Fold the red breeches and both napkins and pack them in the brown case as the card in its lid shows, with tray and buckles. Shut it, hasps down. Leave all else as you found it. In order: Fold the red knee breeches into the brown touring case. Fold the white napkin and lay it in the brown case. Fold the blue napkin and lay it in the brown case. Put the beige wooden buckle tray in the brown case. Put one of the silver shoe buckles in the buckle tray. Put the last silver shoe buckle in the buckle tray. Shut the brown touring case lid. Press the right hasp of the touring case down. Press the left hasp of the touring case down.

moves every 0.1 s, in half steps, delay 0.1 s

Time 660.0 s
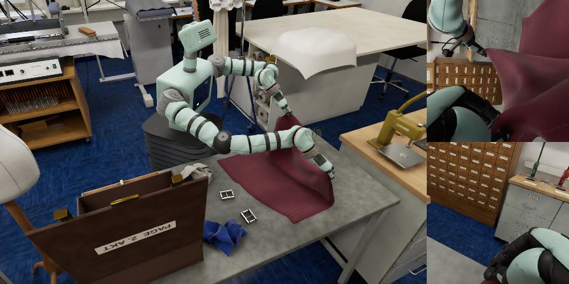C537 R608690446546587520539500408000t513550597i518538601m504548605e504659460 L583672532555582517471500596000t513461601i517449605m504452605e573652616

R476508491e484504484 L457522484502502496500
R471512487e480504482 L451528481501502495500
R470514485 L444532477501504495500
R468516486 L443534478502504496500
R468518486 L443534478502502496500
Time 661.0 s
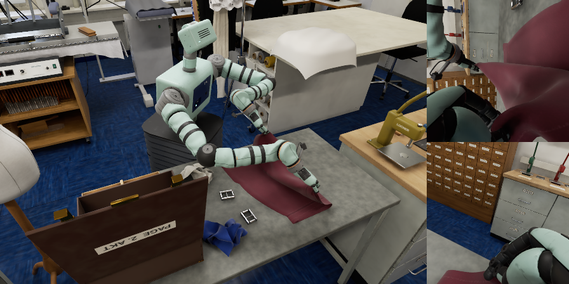C537 R593701438546587520539500408000t513550597i518538601m504548605e489665449 L556691520563576516476500597000t513461601i517449605m504452605e568662595

R467526487 L445538479
R468528486 L446538481500502496500
R469528488 L446538481501504495500
R469528488 L448540480501504495500
R469530488 L449542482501504495500
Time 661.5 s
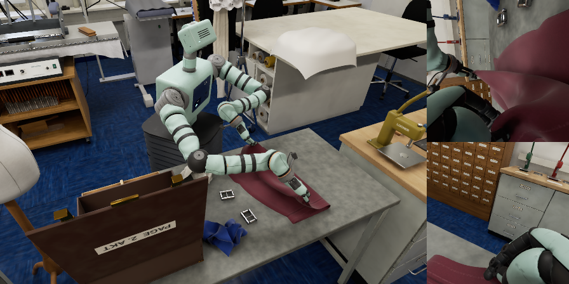C537 R584710433546587520539500408000t513550597i518538601m504548605e480669445 L541703513567572515478500598000t513461601i517449605m504452605e560671583

R469532488 L449542482500504496500
R470530490e479508492 L449540482500502496500
R473526490e483504494 L453534484500502496500e464520468
R478520490 L460530487501502495500e469512472
R483514494 L470522492500500496500
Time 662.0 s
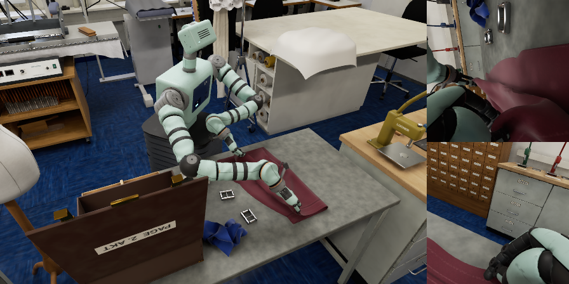C537 R577719430546587520539500408000t513550597i518538601m504548605e473672443 L528714507571568515480500598000t513461601i517449605m504452605e549680573

R487508498 L479516496499500498500
R494502501 L490506499
hold
R499496503
hold
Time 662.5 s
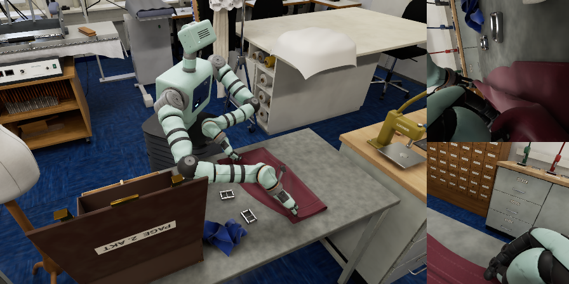C537 R575721429546587520539500408000t513550597i518538601m504548605e471673442 L525718506572567515480500598000t513461601i517449605m504452605e545682570

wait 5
Rt504512492i499492496m500491495 Lt504478487i500522490m500509495
Rt501492503i500506502m500504499 L499498503t501498498i500506497m499497499
R498496501t500467508i502525505m500518501 L498498504499500498500t500522504i501488501m499484501
Rt500459508i501528505m500522501 Lt499531504i501481500m499480501
R497496502t501453507m501524501 L497498502t499531503i501479500m500482501
Rt502471501i499517500m500512499 Lt500516500i500489500
